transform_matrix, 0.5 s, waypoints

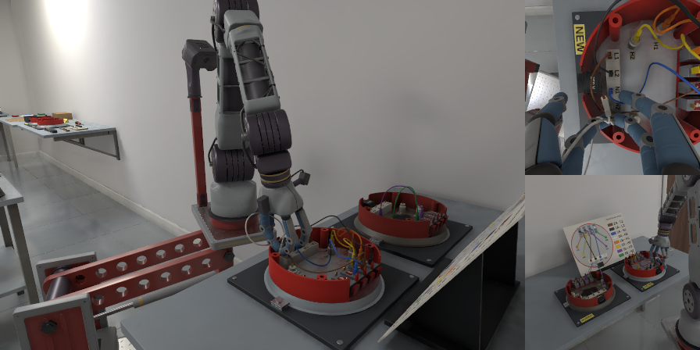R 307 -427 71, 19 8 -98, 38 -93 0, 73, tips 18 -72 147, 18 17 147, -18 7 146, -18 -8 144. Base. Camera 23 -1037 414, 34 90 -27, 93 -36 -2
matrix: 0.906 0.379 0.191 0.307 0.369 -0.926 0.083 -0.427 0.209 -0.005 -0.978 0.071; gripper: 0.073; thumb: 0.018 -0.072 0.147; index: 0.018 0.017 0.147; middle: -0.018 0.007 0.146; ring: -0.018 -0.008 0.144
base: 0.000 0.000 0.000

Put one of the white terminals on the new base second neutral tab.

matrix: 0.905 0.379 0.192 0.323 0.370 -0.925 0.082 -0.420 0.209 -0.003 -0.978 0.071; thumb: 0.018 -0.073 0.147; middle: -0.018 -0.044 0.095; ring: -0.018 0.041 0.099
